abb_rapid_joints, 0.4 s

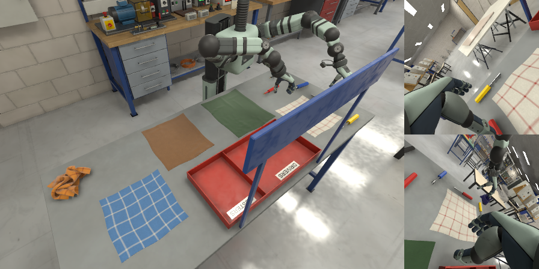R joints 155 56 43 125 43 -18 -61, 436 -189 180, 0 0 -100, 71 70 0, 50, tips 12 8 105, 18 71 106, 3 70 105, -10 72 102. L joints 115 16 69 71 52 1 -46, 657 59 150, 9 -3 -100, -96 27 -9, 81, tips 13 10 103, 18 -89 104, 3 -89 105, -11 -90 102. Torso joints 683. Base. Camera 676 -1113 770, -44 54 -72, 78 63 -1
T_ROB_R: MoveAbsJ [154.6,56.0,43.0,124.8,43.3,-18.0,-60.9], vmax, fine, tool0;
T_ROB_R: g_MoveTo 50.0;
T_ROB_R: Set_thumb [12.5,7.8,104.7];
T_ROB_R: Set_index [17.6,70.5,105.6];
T_ROB_R: Set_middle [3.4,70.3,105.4];
T_ROB_R: Set_ring [-10.4,71.5,102.2];
T_ROB_L: MoveAbsJ [114.8,16.2,69.0,71.4,52.2,1.3,-45.7], vmax, fine, tool0;
T_ROB_L: g_MoveTo 80.6;
T_ROB_L: Set_thumb [12.6,10.3,103.3];
T_ROB_L: Set_index [17.7,-89.0,104.3];
T_ROB_L: Set_middle [3.3,-89.5,105.3];
T_ROB_L: Set_ring [-10.6,-90.1,102.1];
Set_torso [682.5];
Set_base [0.0,0.0,0.0];

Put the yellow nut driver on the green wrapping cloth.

T_ROB_R: MoveAbsJ [155.1,56.3,43.1,125.3,43.6,-17.9,-60.7], vmax, fine, tool0;
T_ROB_R: g_MoveTo 49.7;
T_ROB_R: Set_thumb [12.6,7.6,104.7];
T_ROB_R: Set_index [17.6,70.0,105.6];
T_ROB_R: Set_middle [3.4,70.4,105.3];
T_ROB_R: Set_ring [-10.4,71.3,102.2];
T_ROB_L: MoveAbsJ [115.1,16.6,69.1,72.3,52.4,1.7,-45.4], vmax, fine, tool0;
Set_base [59.2,-2.9,0.0];
